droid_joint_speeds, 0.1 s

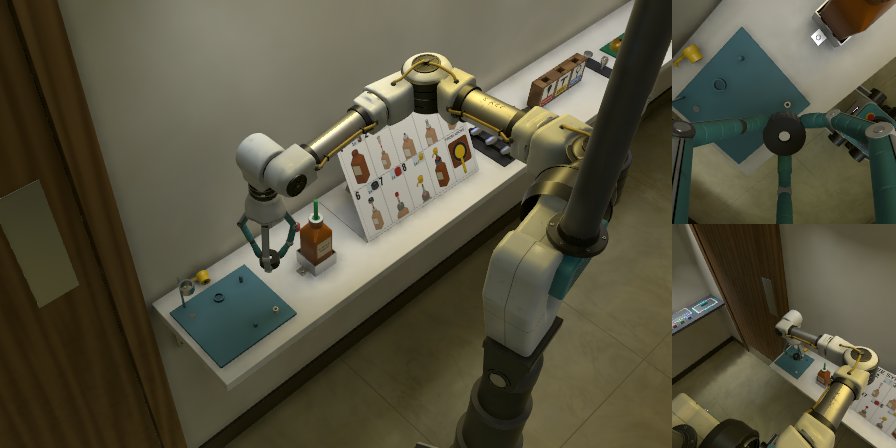R joints 87 15 -97 96 85 -83 -106, 554 63 178, 1 0 -100, -99 -14 -1, 37, tips 0 -24 198, 21 13 199, -21 13 199. Torso joints 512. Base. Camera -192 815 1410, 41 -55 -73, -79 -61 1

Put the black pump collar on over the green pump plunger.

[0.20, 0.50, 0.00, 0.36, 0.17, -0.05, -0.90, 0.88, 0.000, 0.000, 0.000, 0.000, 0.000, 0.000, 0.000, 0.000, 0.000, 0.000, 0.000, 0.000, 0.00]
